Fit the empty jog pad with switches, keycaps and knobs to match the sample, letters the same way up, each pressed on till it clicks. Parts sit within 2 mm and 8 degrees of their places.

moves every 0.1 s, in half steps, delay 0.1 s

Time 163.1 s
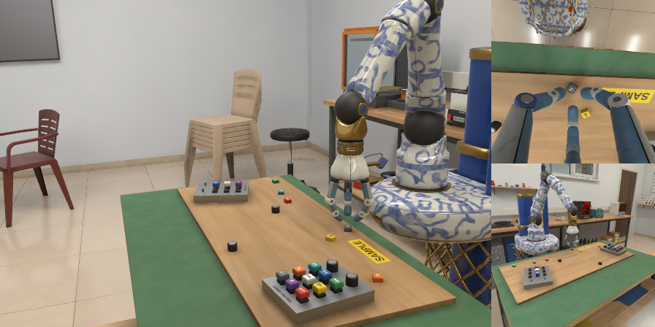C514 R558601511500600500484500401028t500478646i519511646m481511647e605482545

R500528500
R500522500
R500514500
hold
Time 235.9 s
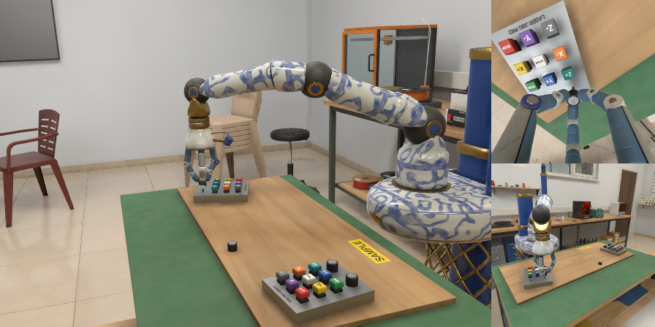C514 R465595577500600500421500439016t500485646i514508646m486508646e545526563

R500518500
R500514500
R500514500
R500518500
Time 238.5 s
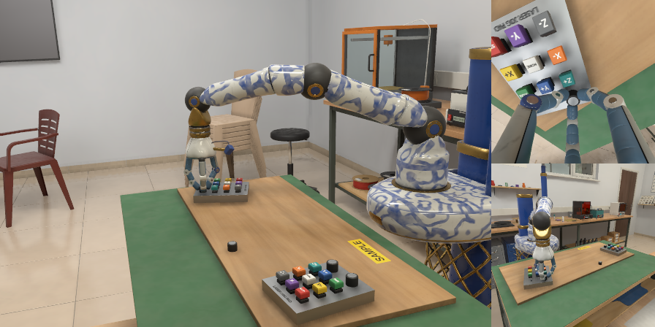C514 R465601577500600500421500439017t500484647i514508646m485507646e544527563

Rt500498499i501501499m499501499
Rt500498499i502501499m498501499
Rt500498500i502501500m498501500
Rt500498500m499501500
Ri501501501
Rt500498500i501501501m500501500
Ri501501501m499502501
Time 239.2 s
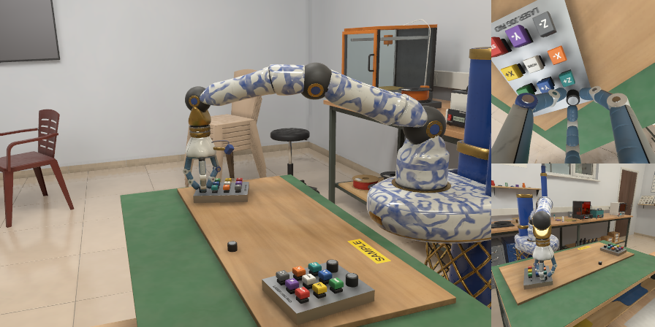C514 R465601577500600500421500439026t500479646i518510646m482510646e544526563

Rt500499501
R500500500
R500490500
R500472500
R504462490
R508464475
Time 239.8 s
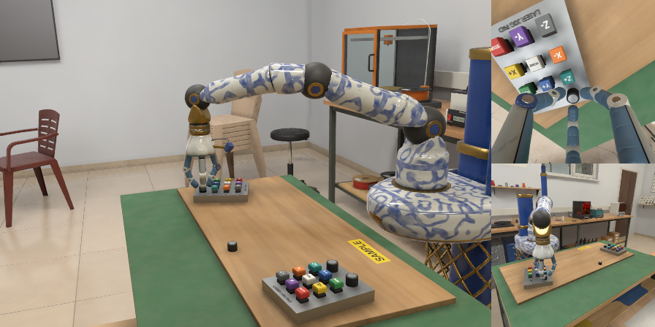C514 R465598577500600500421500439027t500478647i518511646m481511647e545526563

R512474451
R518486430500498500500
R523496411
R528500395500496498500e527480436
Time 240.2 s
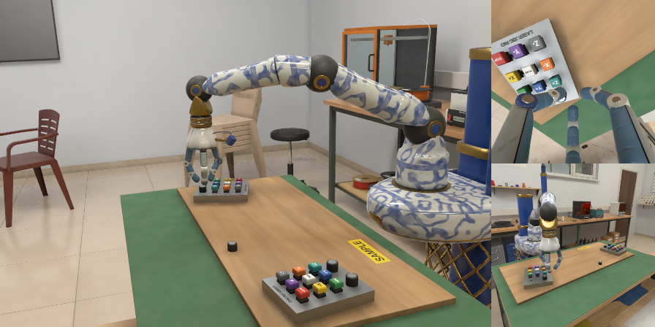C514 R467593567499600500421499439027t500478647i518511646m481511647e548520558

R529500385e527486434
R530498381500498500500
R530498383500498500500
R531500386500496500500
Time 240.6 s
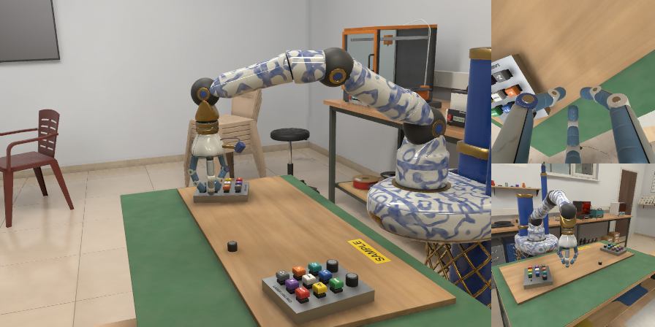C514 R474593543500600500422500437027t500478647i518511646m481511647e554516544

R532500384
R532498384498498500500
R530502383498496500500
R530508383
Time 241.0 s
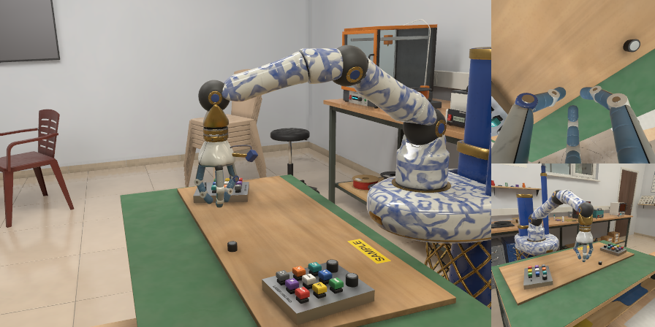C514 R481593519499600500424500436027t500478647i518511646m481511647e560516534

R528518393e512530451
R523528409498498500500
R518532428
R512526451500498500500
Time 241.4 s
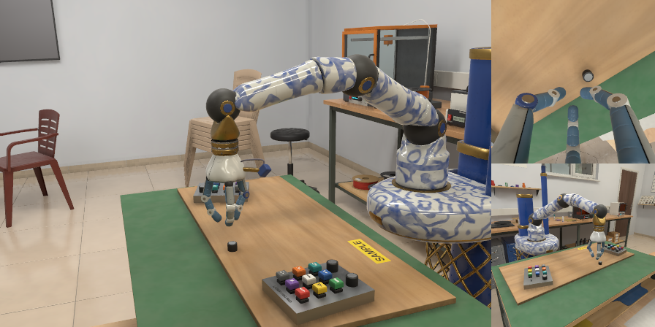C514 R487596496500600500425500434027t500478647i518511646m481511647e563522524

R509516471500498500500
R504508488
hold
hold
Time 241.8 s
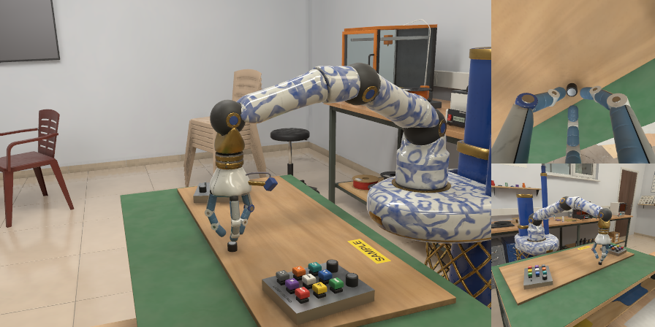C514 R489600489500600500425500433027t500478647i518511646m481511647e563525521

hold
hold
R499508504
R501516506
R501524504
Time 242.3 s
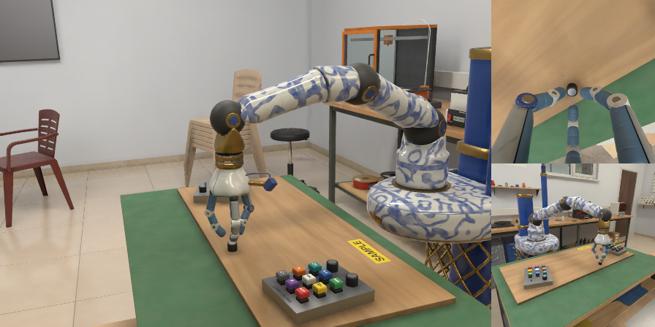C514 R489601489500600500425500433027t500478647i518511646m481511647e563525521

R502526500
R500522500
R500514500
R500506502
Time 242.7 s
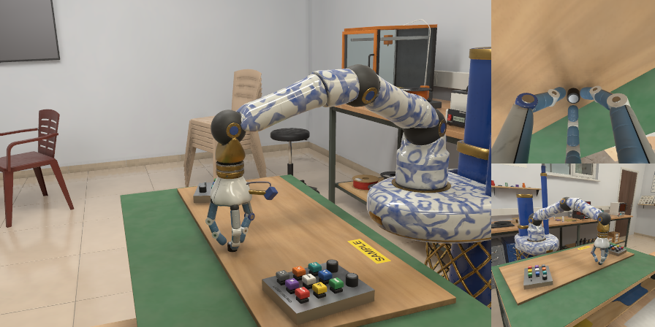C514 R489606490500600500425500433027t500478647i518511646m481511647e562526521

hold
R500500500
Rt500504500i498499500m503498500
Rt500506500i496498500m505497500
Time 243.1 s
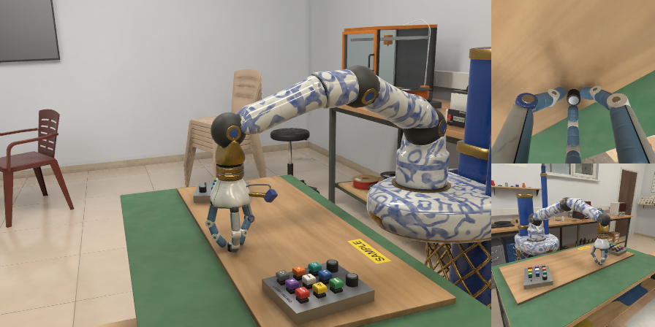C514 R489607490500600500425500433027t500478647i518511646m481511647e562527521

hold
Rt500506500i496498500m505497500
Rt500502499i499500500m502499499
Rt500508496i490494495m511494494
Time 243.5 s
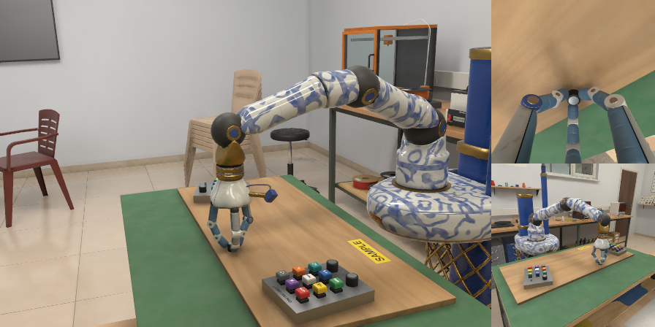C514 R489607490500600500425500433019t500484648i516509647m484509648e562527521

Rt500515492i482489489m519489488
Rt500519489i476486483m524486483
Ri477487484m523486484
Ri477487485m523487485
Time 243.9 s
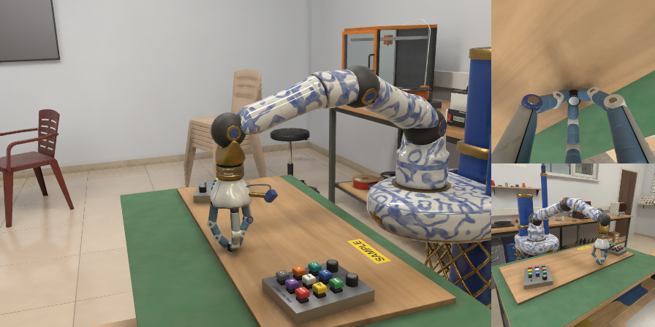C514 R489607490500600500425500433016t500485646i515508646m486508646e562527521

hold
hold
R500484500
R499468504
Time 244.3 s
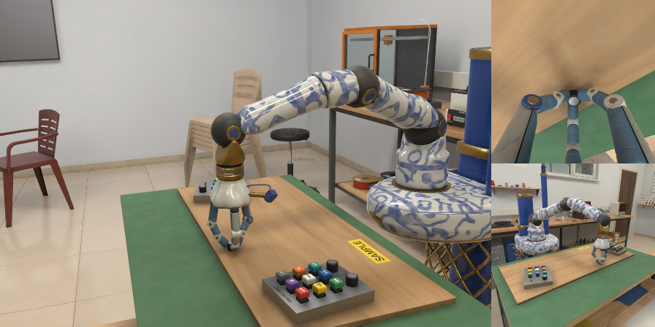C514 R489607490500600500425500433016t500485646i514509646m486508646e562527521

R497456520
R492450537
R488450561500502500500
R483458580
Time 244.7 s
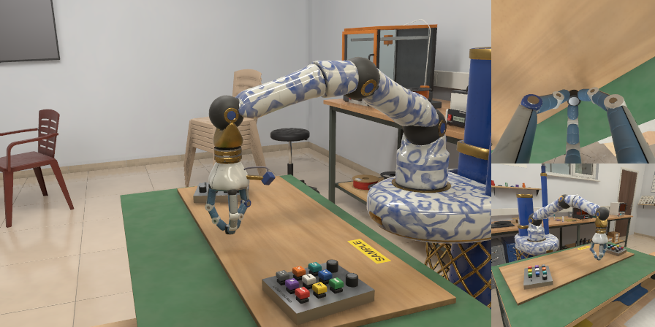C514 R488597495500600500425500433016t500485646i514509646m486508646e563522523

R479474602500502498500
R475490613500502498500e489480539
R474498617500502500500
R474500619502504500500
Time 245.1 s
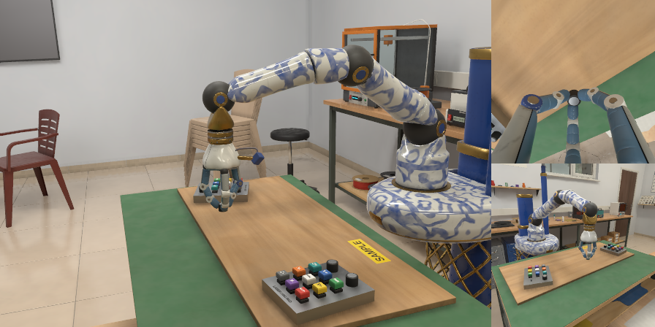C514 R483593517500600499424500435016t500486646i514509646m486508646e562515532

R476500620
R474500619
R474498619500502500500
R476500620500504500500
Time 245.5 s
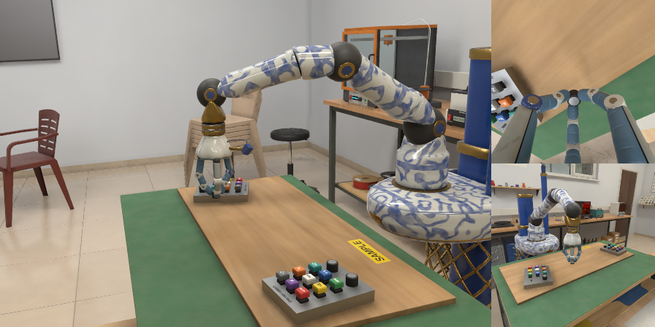C514 R477593542500600500423500436016t500486646i514509646m486508646e557513542

R476500618
R474500617502502500500e473520552
R474500619502502500500e470528556
R475500613i478486485m524488485
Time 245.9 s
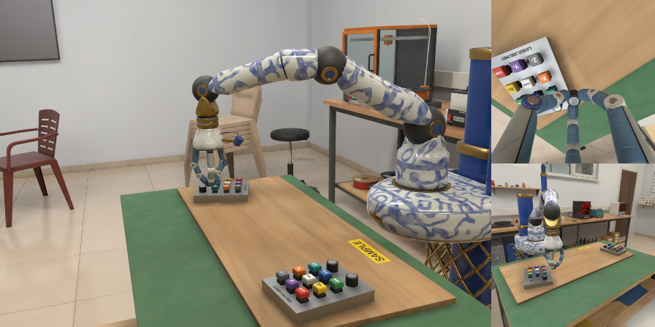C514 R471593568500600500422500438016t500486646i514509646m486508646e551516554

R479498602500502500500
R484500585
R488508559
R491514539502502502500
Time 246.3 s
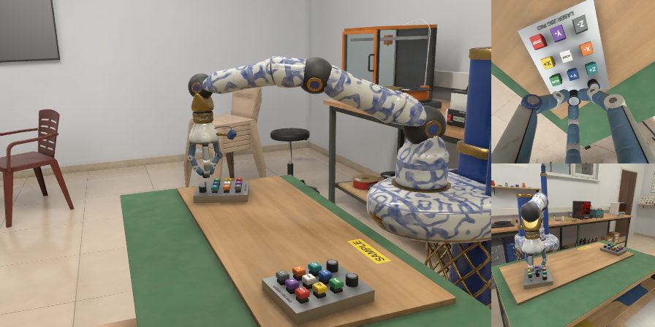C514 R467593588501600500421500438016t500486646i515508646m486508646e545523568

R495510519
R499504506
R500502498
hold
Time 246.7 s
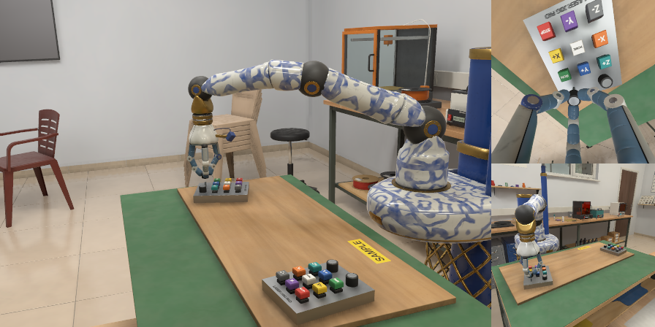C514 R466595592500600500421500439016t500486646i515508646m486508646e544526571

R500500500
hold
R500500500
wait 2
R500508500t500517491i477488485m523487485
R500516502
R500518502
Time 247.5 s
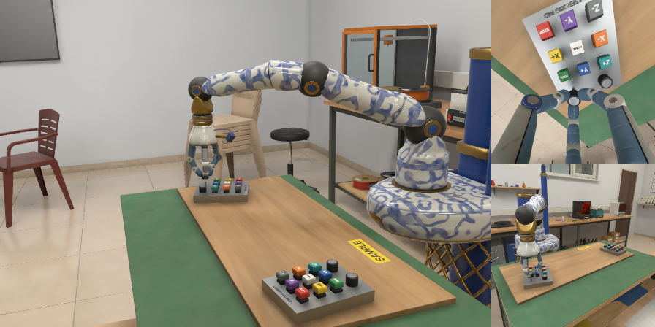C514 R466596592500600500421500439016t500486646i515508646m486508646e544526571

R500514502
R500514500
R500516500
R500518500
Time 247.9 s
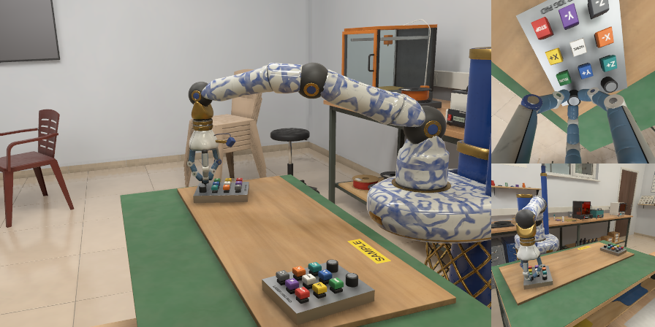C514 R466599592500600500421500439016t500486646i514509646m486508646e544527571

R500518500
R500520500
R500524500
R500520500
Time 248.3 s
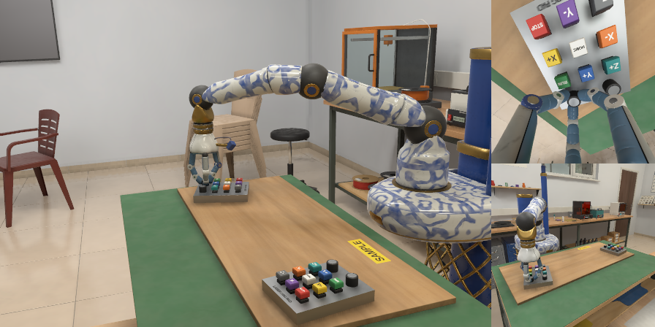C514 R466602592499600500421500439015t500486646i514509645m486507646e543527570

hold
hold
R500506500
R500496500
R500494500
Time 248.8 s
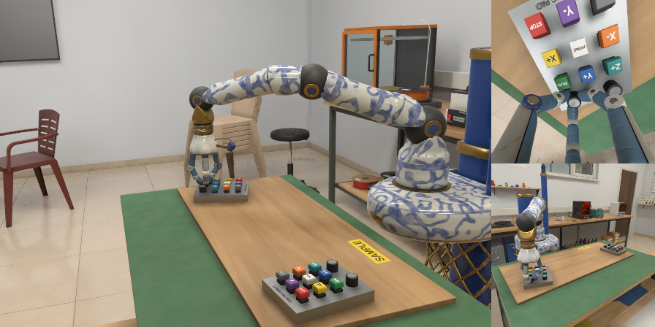C514 R466602592499600500421500439014t500486645i514509645m486507645e543528570

R502492500
hold
hold
hold
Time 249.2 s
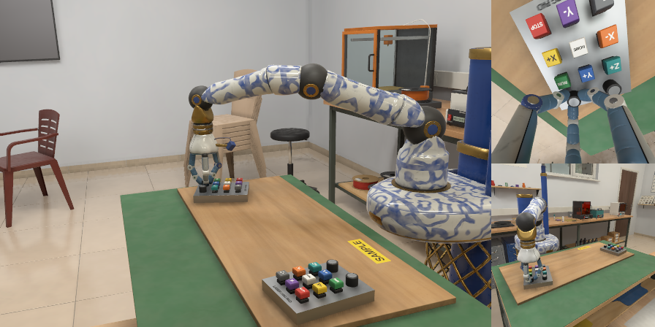C514 R466602592500600500421500439015t500486646i514509645m486508646e544527570

Rt500518490i478487486m523486485
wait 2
Rt500509496i488493494m512493494
Rt500499500i499500500m501500500
Ri501500500m499500500
Rt500499499i501501499m499501499
Rt500499499i501501499m499501499
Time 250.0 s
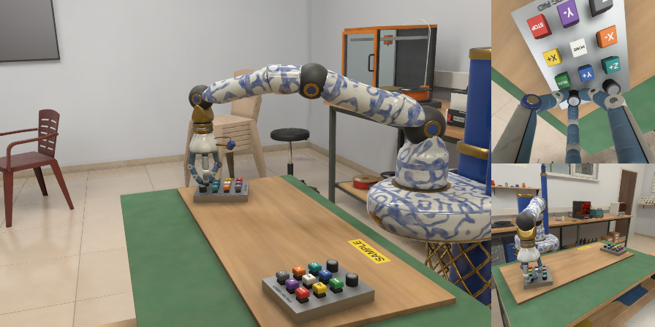C514 R466601592500600500421500439019t500484647i516510647m485509647e544527570

Rt500498499i502501499m498501499
Rt500497500
hold
Rt500497501i500500501
Ri501500501m499501501
hold
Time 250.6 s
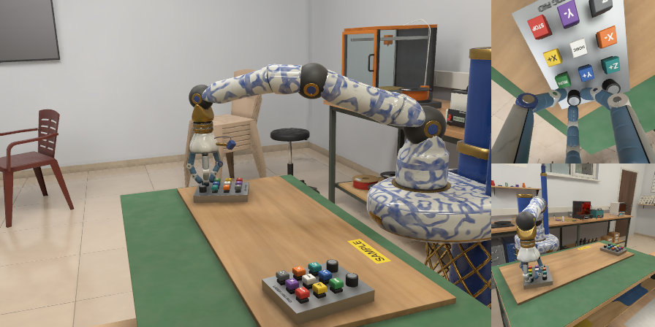C514 R466601592500600500421500439026t500479646i518511646m482510646e544527570

Rt500499500
Rm499500500
R500486500t500499500i501501500m499500500
R500464500t500499500
R506440499t500496500i504502500m497502500
R514424498m497502500
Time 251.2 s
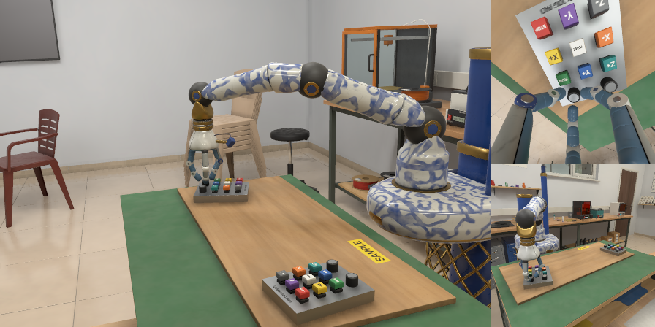C514 R466598592500600500421500439028t500478646i519511646m481511647e544526571

R523416496t500495500i505502500m495503500
R533416495t500493500i506503500m494504500e527450486
R539424494t500495500i504503500m495503500
R542438493t500492500i507504500m493504500
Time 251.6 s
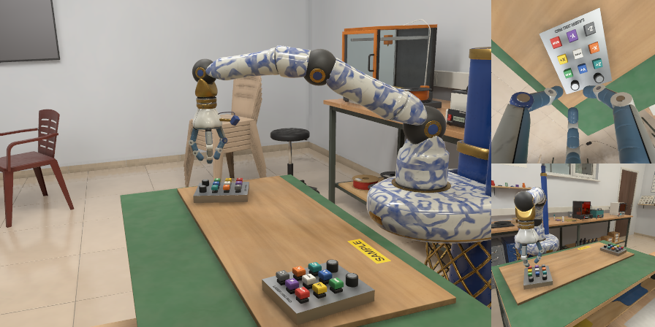C514 R470581591499600500421500439039t500472646i524513646m476514647e549516569

R535456496t500496500i504502500m496502500
R523472496t500494500i505503500m495503500
R512486498t500497500
R506496501
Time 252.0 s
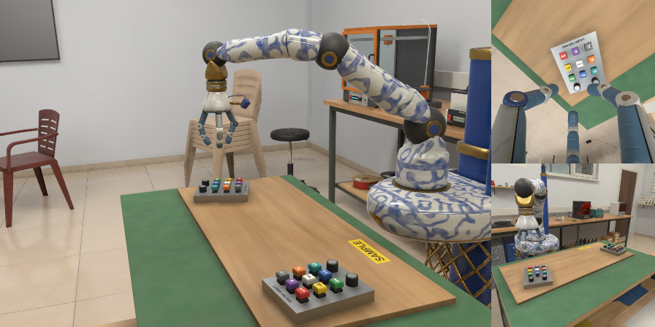C514 R477570590499600500421499439052t500465646i530517646m470517647e556507567

hold
hold
hold
hold
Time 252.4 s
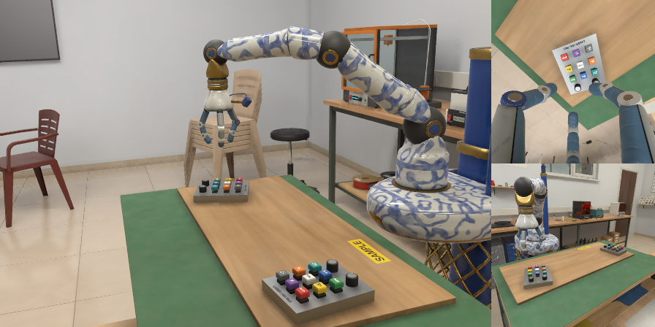C514 R478570590500600500421500439057t500463646i531518646m468518647e556507567

hold
hold
hold
hold
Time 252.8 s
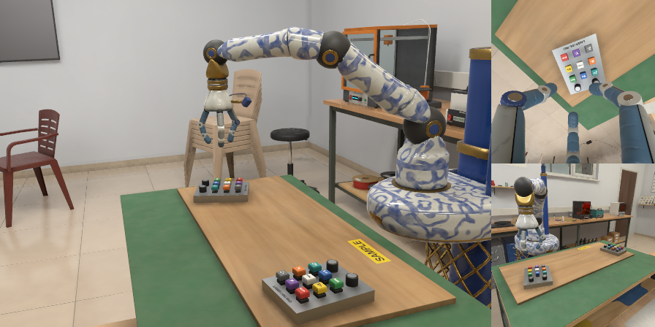C514 R478570590500600500421500439057t500463646i532518646m468518647e556507567

hold
hold
hold
hold
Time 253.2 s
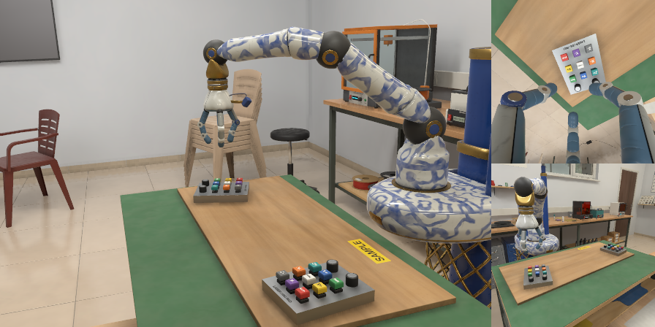C514 R478570590500600500421500439057t500463646i532518646m468518647e556507567

done
